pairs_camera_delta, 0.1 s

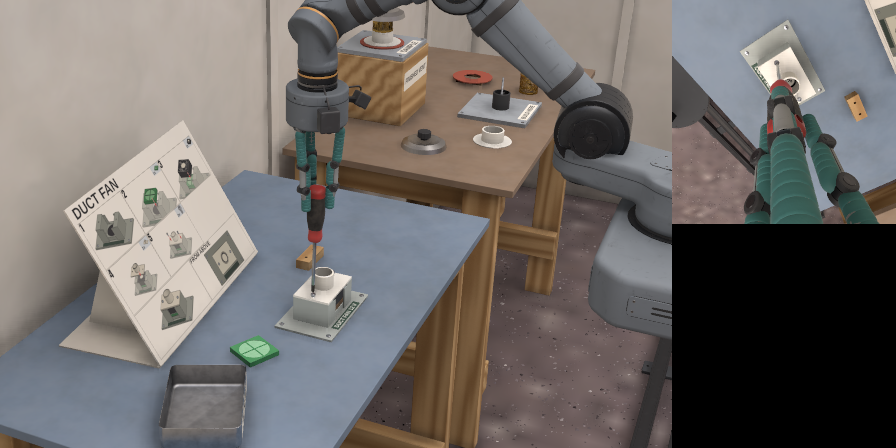R -34 -42 1688, -2 89 46, -98 -11 17, 31. Base. Camera 1792, 2 -89 -45

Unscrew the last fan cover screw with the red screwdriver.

position x=+0 y=+2 z=-1 rotation rx=-0.5 ry=+25.9 rz=+13.1 grip=-31 | base forward=+0 left=+0 turn_left=+0.0
